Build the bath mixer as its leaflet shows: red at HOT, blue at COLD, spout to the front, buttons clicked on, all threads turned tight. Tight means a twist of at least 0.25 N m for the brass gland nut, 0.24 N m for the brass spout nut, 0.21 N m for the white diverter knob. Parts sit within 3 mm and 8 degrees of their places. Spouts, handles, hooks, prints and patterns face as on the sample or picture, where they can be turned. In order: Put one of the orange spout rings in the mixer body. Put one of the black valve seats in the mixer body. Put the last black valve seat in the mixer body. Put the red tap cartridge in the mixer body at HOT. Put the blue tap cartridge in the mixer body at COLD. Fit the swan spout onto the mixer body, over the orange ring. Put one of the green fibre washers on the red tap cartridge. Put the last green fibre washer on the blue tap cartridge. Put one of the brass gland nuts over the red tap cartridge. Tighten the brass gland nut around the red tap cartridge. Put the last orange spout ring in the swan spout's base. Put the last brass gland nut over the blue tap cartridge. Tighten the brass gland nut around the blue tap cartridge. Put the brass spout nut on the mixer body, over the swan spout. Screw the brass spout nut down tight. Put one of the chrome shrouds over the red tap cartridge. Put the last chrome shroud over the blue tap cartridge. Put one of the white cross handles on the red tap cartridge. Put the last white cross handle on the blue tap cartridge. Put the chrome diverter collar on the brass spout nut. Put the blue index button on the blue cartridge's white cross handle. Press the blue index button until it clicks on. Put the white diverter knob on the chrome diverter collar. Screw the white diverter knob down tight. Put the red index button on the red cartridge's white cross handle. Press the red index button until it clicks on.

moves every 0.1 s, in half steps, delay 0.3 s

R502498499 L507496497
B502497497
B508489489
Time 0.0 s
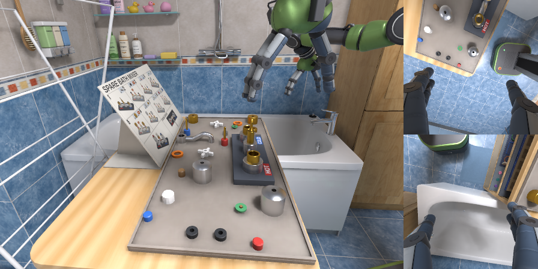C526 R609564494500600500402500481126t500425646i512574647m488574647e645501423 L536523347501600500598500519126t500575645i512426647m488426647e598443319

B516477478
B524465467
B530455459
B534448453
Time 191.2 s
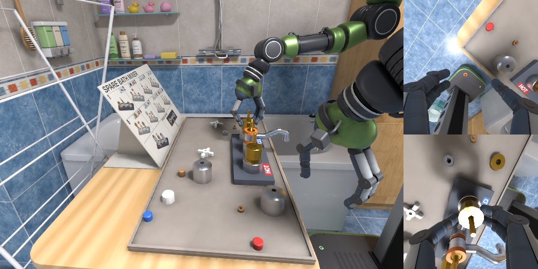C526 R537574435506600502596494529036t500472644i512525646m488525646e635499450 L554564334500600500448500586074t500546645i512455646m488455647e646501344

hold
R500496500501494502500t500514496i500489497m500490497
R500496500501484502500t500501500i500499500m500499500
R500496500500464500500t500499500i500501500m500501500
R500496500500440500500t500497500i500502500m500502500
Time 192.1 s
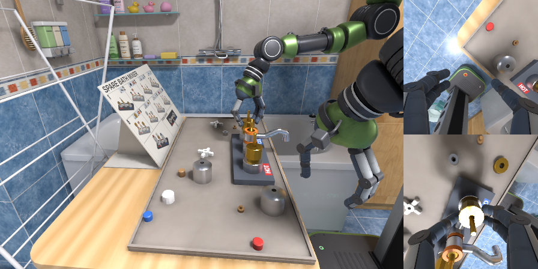C526 R537573435505600504586494551042t500469645i512529646m488529646e634499450 L554564334500600500448500586074t500546645i512455646m488455647e646501344

R501496497496334500500i500502500m500502500
R501496497496332500500
R502496499497330499500m500502500
R504496499497330499500t500499501i500501500
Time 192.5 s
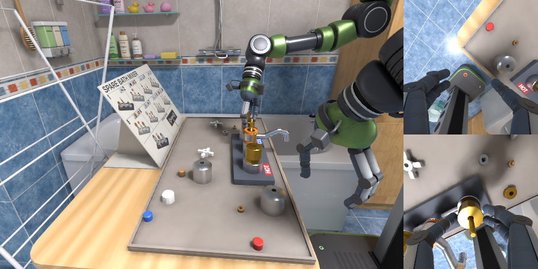C526 R538574435502600507526493596046t500468645i512530646m488530646e626497451 L554564334500600500448500586074t500546645i512455646m488455647e646501344

R504496500499330498500
R506496500499330496500
R504496500499330496500
R504496500500332496500
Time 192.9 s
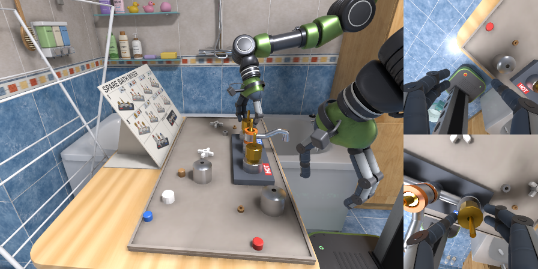C526 R537574435495600506442493581048t500467645i512532646m488532646e613491450 L554564334500600500448500586074t500546645i512455646m488455647e646501344

R504496500500332496500m500501500
R504498500501332497500
R504498500501330497500
R503498501501330497500
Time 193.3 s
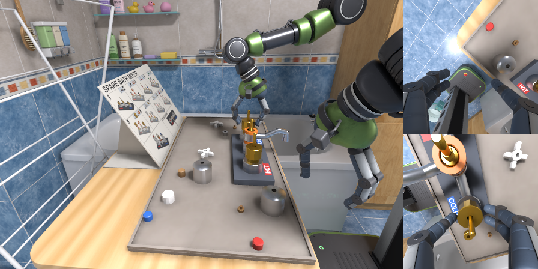C526 R537574435493600501400493507048t500466646i512532646m488532646e605487446 L554564334500600500448500586074t500546645i512455646m488455647e646501344

R503496503501330497500
R503498503504330499500
R501498504504330499500
R501498504504330500500
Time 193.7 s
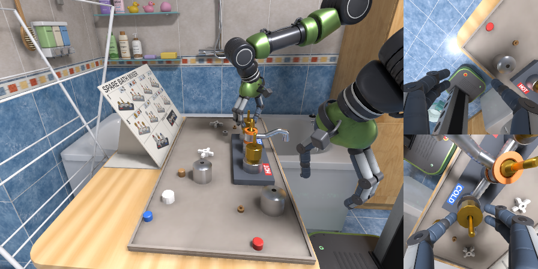C526 R537574435495600495432493427049t500466646i512532646m488532646e608489442 L554564334500600500448500586074t500546645i512455646m488455647e646501344

R501498504502330499500
R503498503503332501500
R503498501503332501500
R503498501501332502500
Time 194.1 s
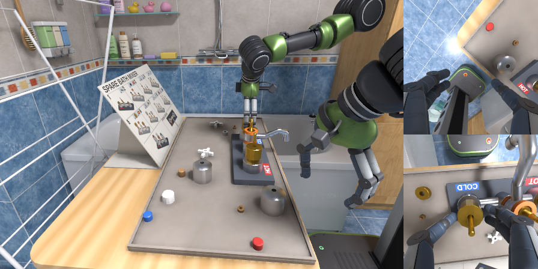C526 R537574435501600494513494401049t500466646i512532646m488532646e620494443 L554564334500600500448500586074t500546645i512455646m488455647e646501344

R501496502501338502500
R498496501501348502500
R497496503500372504500
R496498501500414506500
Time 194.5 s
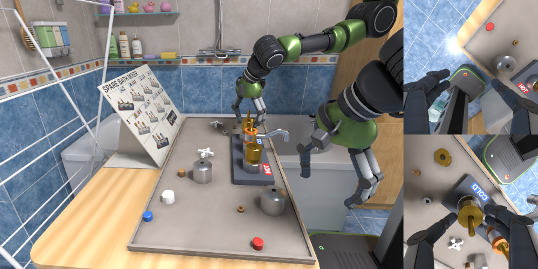C526 R538574434506600497584493447049t500466646i512532646m488532646e631498447 L554564334500600500448500586074t500546645i512455646m488455647e646501344

hold
hold
hold
R503498501500498500500
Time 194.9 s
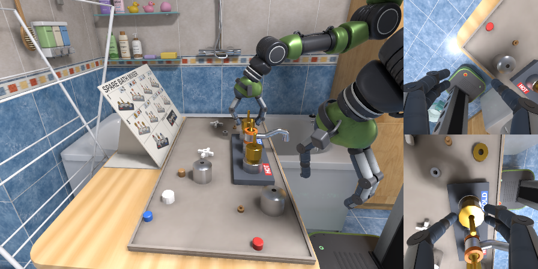C526 R537573435505600500600495499049t500466646i512532646m488532646e635499449 L554564334500600500448500586074t500546645i512455646m488455647e646501344

hold
R503498501
hold
R503498501500504500500t500505500i500495500m500496500
R503500501500512500500
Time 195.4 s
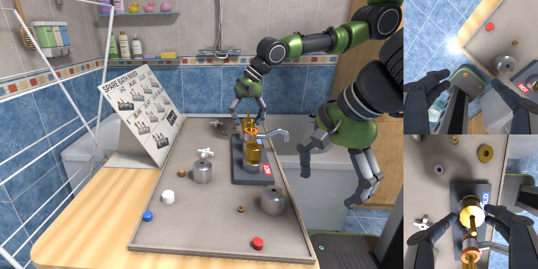C526 R537573435505600500600495502049t500466646i512532646m488532646e635499449 L554564334500600500448500586074t500546645i512455646m488455647e646501344

R503500501500528500500t500505500m500496500
R503500501500552500500t500505500i500501500m500496500
R503498501500582500500t500505499i500497500
R503500501500612500500t500515495i500488497m500489498
R503500503500636500500t500524490i500480494m500483495
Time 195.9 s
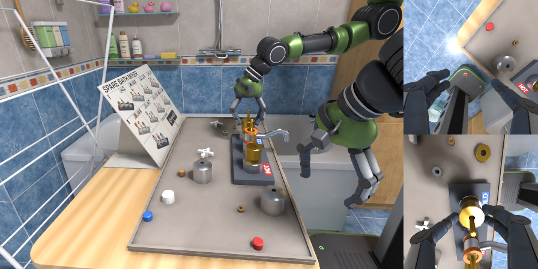C526 R537573435505600500599495490040t500472646i512528646m488529646e635499449 L554564334500600500448500586074t500546645i512455646m488455647e646501344

R503498503501654502500t500526489i500480493m500482494
R503498503503662501500t500526489i500479493m500482494
R504496500503666501500t500526490i500479494
R504496500503668501500m500481495
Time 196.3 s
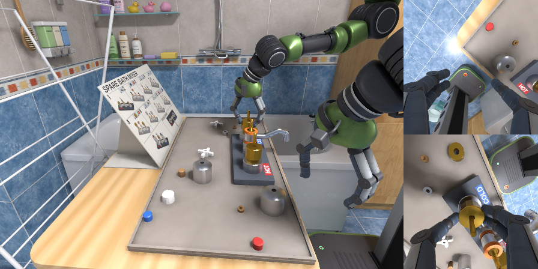C526 R537574435505600496575493434036t500474645i512526646m488526646e630498446 L554564334500600500448500586074t500546645i512455646m488455647e646501344

R504496500503668501500
R504496499502668499500
R504496499501668497500
R504496499501668497500
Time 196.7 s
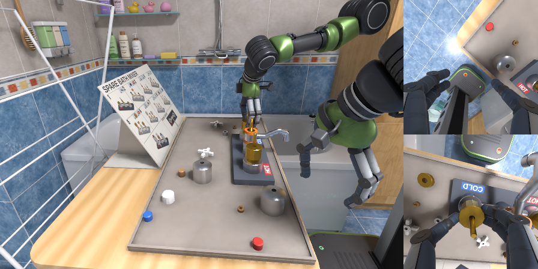C526 R538574435499600494498494400036t500474644i512526646m488526646e618494443 L554564334500600500448500586074t500546645i512455646m488455647e646501344

R502496499501668497500
R501496497499668498500
R501496497499668498500
R501496497497668499500
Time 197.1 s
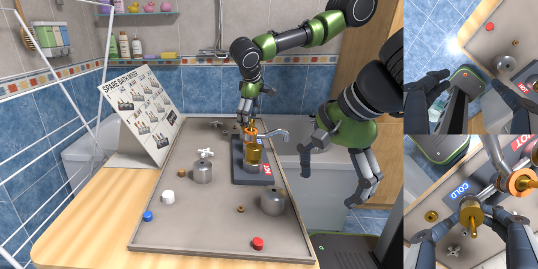C526 R538574435494600497422494437035t500474644i512526646m488526646e607488443 L554564334500600500448500586074t500546645i512455646m488455647e646501344

R499496498497668499500
R499496498496670500500
R499496498496670500500
R497496499496670500500
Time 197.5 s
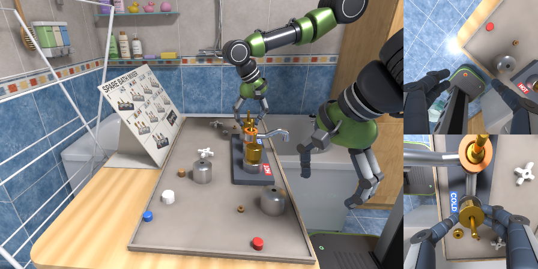C526 R538574435493600503402493518035t500474644i512526646m488526646e605487446 L554564334500600500448500586074t500546645i512455646m488455647e646501344

R497498499496670501500
R497498499496670501500
R498498501497670503500t500525491i500480494m500482494
R498498501497670503500
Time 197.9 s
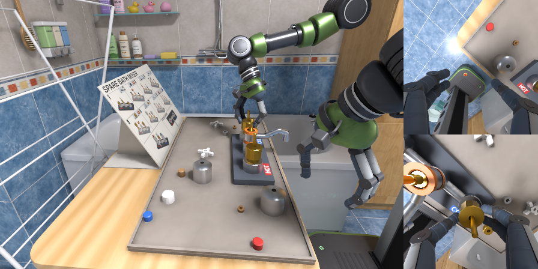C526 R538574434498600507451493587035t500474644i512526646m488526646e613492450 L554564334500600500448500586074t500546645i512455646m488455647e646501344

R499498503497668503500
R499498503498666505500
R499498503498656505500
R499496503498646507500
